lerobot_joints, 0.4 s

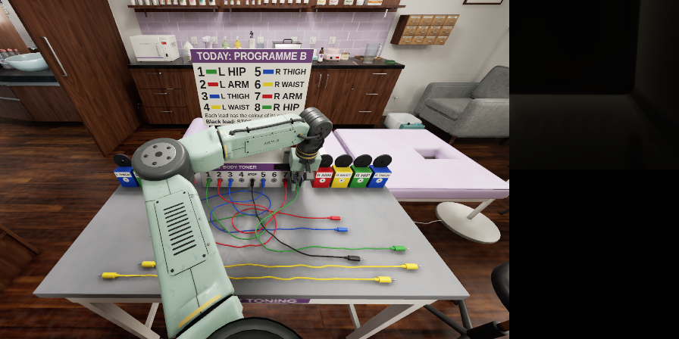R joints -35 104 85 104 -96 -88 -69, 731 -153 54, 17 0 -99, -1 -100 0, 18. Torso joints 591. Base. Head 0 39. Camera 242 0 512, 78 0 -63, 0 -100 0
{"j1.pos": -35.3, "j2.pos": 103.9, "j3.pos": 85.0, "j4.pos": 103.9, "j5.pos": -95.6, "j6.pos": -87.8, "j7.pos": -69.2, "grip.pos": 15, "t1.pos": 590.7, "forward.pos": 0.0, "left.pos": 0.0, "turn_left.pos": 0.0, "pan.pos": -0.1, "tilt.pos": 39.0}

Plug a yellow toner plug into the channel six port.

{"j1.pos": -38.0, "j2.pos": 105.3, "j3.pos": 81.8, "j4.pos": 106.8, "j5.pos": -98.0, "j6.pos": -89.9, "j7.pos": -69.8, "grip.pos": 15, "t1.pos": 590.7, "forward.pos": 0.1, "left.pos": 0.0, "turn_left.pos": 0.0, "pan.pos": -0.1, "tilt.pos": 39.0}
